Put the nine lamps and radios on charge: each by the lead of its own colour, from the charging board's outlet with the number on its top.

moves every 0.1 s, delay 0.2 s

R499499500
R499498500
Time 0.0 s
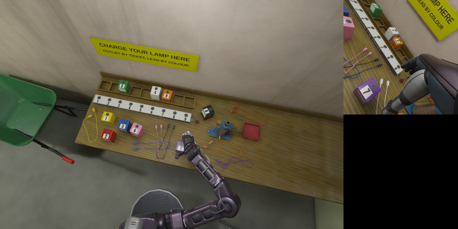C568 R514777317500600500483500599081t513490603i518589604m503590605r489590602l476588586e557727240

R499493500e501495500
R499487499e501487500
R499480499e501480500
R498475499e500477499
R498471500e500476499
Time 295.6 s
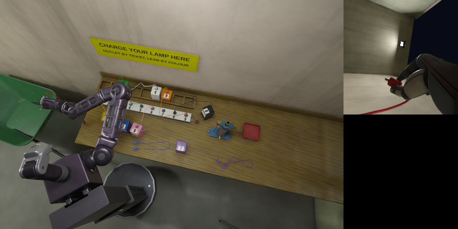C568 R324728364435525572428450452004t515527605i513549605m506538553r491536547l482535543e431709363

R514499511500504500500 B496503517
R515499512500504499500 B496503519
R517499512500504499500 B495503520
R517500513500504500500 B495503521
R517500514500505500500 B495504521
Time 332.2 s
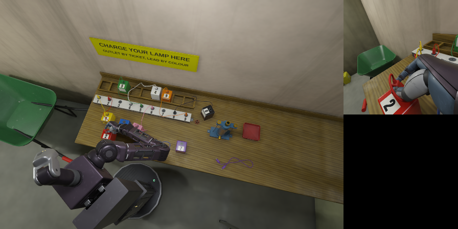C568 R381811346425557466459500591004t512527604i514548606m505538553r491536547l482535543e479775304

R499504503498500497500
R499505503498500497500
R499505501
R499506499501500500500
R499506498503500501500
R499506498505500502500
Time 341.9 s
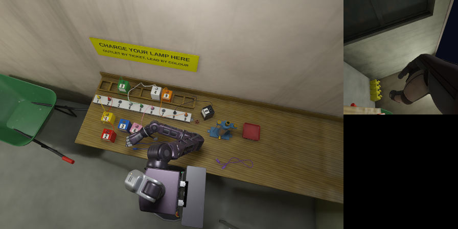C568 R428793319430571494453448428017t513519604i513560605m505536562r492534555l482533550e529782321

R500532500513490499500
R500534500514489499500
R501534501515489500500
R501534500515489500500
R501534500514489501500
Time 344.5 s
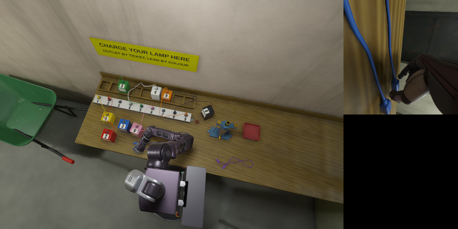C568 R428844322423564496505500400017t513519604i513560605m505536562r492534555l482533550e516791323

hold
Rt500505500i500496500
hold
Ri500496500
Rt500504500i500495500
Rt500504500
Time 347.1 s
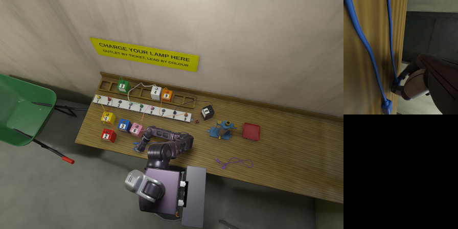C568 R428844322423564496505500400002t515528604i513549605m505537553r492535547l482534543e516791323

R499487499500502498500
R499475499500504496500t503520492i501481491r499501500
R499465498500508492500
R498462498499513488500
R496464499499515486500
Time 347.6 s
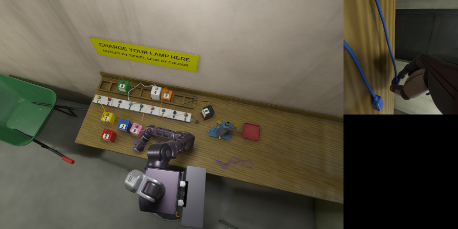C568 R428836322427568501499500400002t518529604i513549605m505537553r491536547l482535543e519788325

R493469501498515486500t498520492i503482492
R489474504497515486500e490500511
R486477506496516486500
R482480508495516487500t502519492i496479489
R480482511495515487500t508517493i494479489e474498526
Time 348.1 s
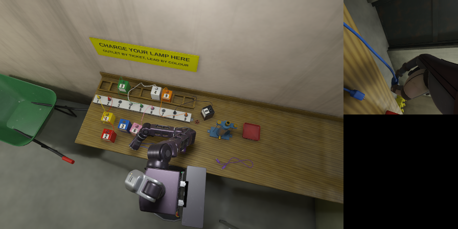C568 R426821323447584515474500403000t511531603i524548605m505537553r491536547l482535543e517786331

R477484513494515487500e471488536
R476485515493515487500t512519492i501481491e470482540
R476485516493516488500t506521492i503483493e469481535
R477486516493516488500t501521492e470480531
R480486517492515489500t496519493e473478528
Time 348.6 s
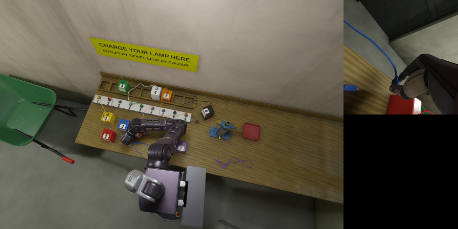C568 R416814330472594516450500413001t521529604i513548605m505537553r491536547l482535543e502781346

R483485519491515489500i504481492e477476526
R486485520490515490500e481475523
R488484521490515490500t496518493e484473521
R491483522489515490500e487477516
R494483523489515491500t495518492e491476514
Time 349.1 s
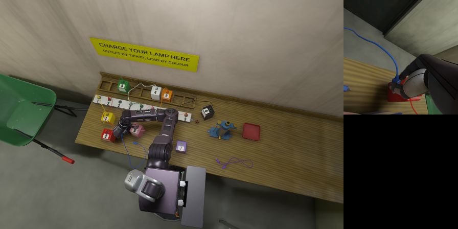C568 R408807340493600506429500429001t520530604i513549605m505537553r491536547l482535543e491769358

R497482524489516492500e495476513
R499482525489516492500
R501483525488515493500e498484507
R501484525488515494500e499482507
R501486524488515494500e499484506
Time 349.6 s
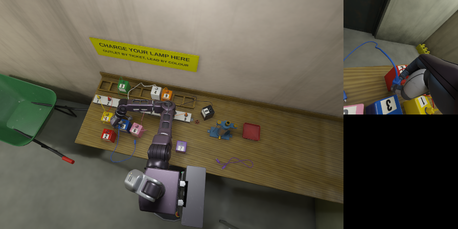C568 R407798351508599486413500450002t515529604i513550605m505537553r491536547l482535543e488758364

R502489522487515494500e499490504
R502492520487515495500e499489504
R502497518487515496500e502492502
R502502516487515497500e501500500
R502509512486515498500t499518493i504480491
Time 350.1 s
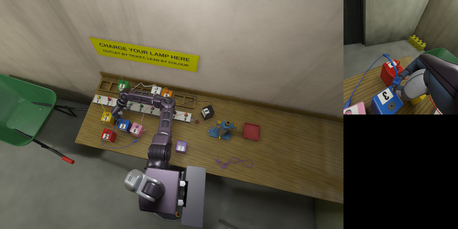C568 R407793362510592463403500474002t515529604i513550605m505537553r491536547l482535543e488752366

R501518507486515499500
R501526504487515499500
R501530501488513499500
R501529500490511500500
R500526499494507501500
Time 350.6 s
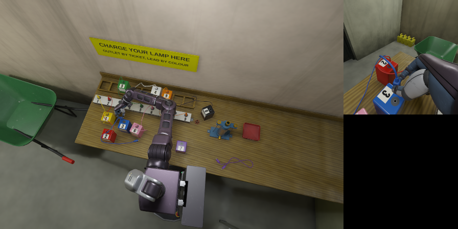C568 R408802366501581441400500499002t512529604i513550605m505537553r491536547l482535543e489760363

R500522499497504500500
R500512499t503519493
hold
hold
hold
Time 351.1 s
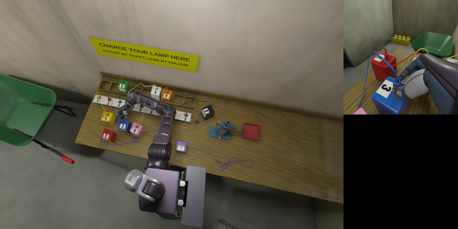C568 R407811366496576436400500506002t512529604i513549605m505537553r491536547l482535543e488766360

hold
hold
R501499499
hold
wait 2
R500498499t503517493i503482492
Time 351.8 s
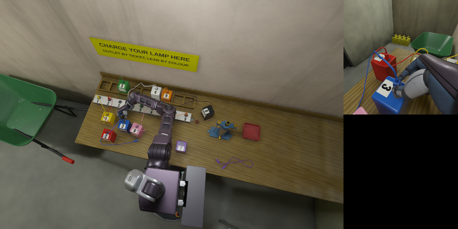C568 R408811366496577436400500506002t512529604i513549605m505537553r491536547l482535543e489766360

R500497499t503514495i503485494m500501500
Rt502512496i501488495
Rt503510497i498489495
Rt503509497i499490496
Rt503508498i501491497
Rt501508498i501492498
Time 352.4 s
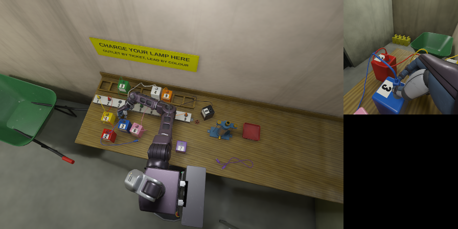C568 R408810366496577436400500506003t513528604i514550605m505538553r491536547l482535543e489766360

Rt500507498i501493498
hold
R500501499500500501500t501512496i502488495m500499501r500500501
R500505499500500502500t502519493i504481492
R500507499501500503500t502520492i504481491
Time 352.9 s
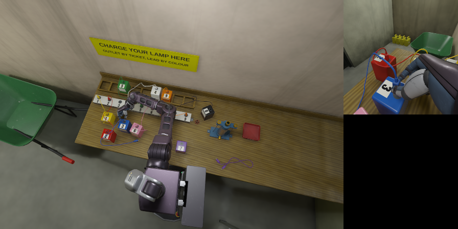C568 R408810366496577436400500506004t514528604i513550605m505538553r491536547l482535543e489766360

R500507499r500500499
R500506499t502520492m500501499
R501505499500500502500
R501505499500500503500
R501506499500500503500
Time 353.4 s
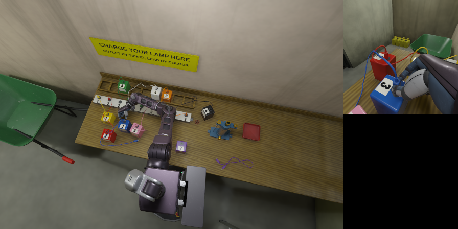C568 R408813366494577436400497506002t514528604i513549605m505538553r491536547l482535543e489769359

R501506498501500502500
R501505498
hold
R500503499500500500500t500519493i504481492
hold
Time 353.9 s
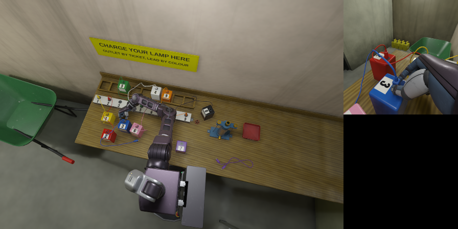C568 R408815366490577437400492506002t515529604i513549605m505538553r491536547l482535543e489771358

hold
R501505499500500501500t500522491i505478490
R501507498500500502500t500524489i505476488
R501509498500500502500
R501510498500500503500i505475488
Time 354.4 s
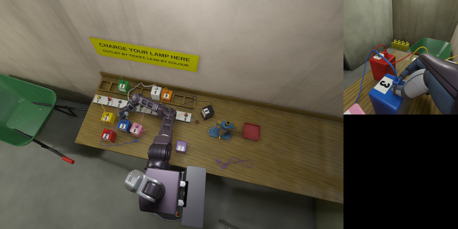C568 R408815366489576436401491506002t515529604i513549605m505538553r491536547l482535543e489772357

R501510499500500503500
R502510498500499502500t499523490
R501510498500499501500
Rt500523490
R501510498500500499500
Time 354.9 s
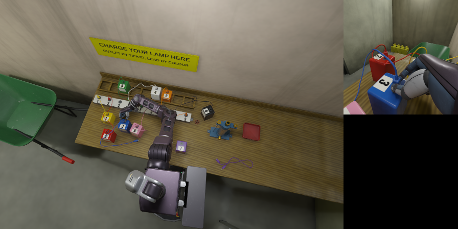C568 R408816366485575436401485506001t516531603i513551605m505538553r491536547l482535543e488774355

hold
R500509497
R500506497t499512496i502486495
R500502498500500499500t499500500i500499500
R499500499500500500500t500498500i500502500
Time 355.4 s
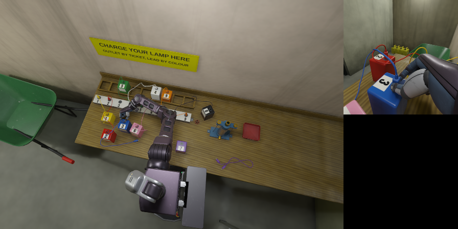C568 R408816366484575436401484506001t518531603i513551605m505538553r491536547l482535543e488774355

Rt500496500i500503500
Rt498491500i500507499m500500502r500500501l500500501
Rt496490501i499507500m500499505r500499504l501498504
Rt496492501m500498506r500499503l500499503
R501497500m500499506r500499505l501498504
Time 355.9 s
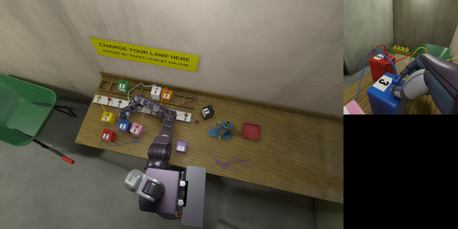C568 R408816366484575436401484506013t516523604i513558605m505538555r491535548l482535544e489774355

R502488504t498499500m500500505r500500503l500499503e502491506
R503476508501501500500i500499500l501499503
R502460506504503502500i500499500r500500502
R501448499507505503500m500500501
R499442489509506504500l500500501
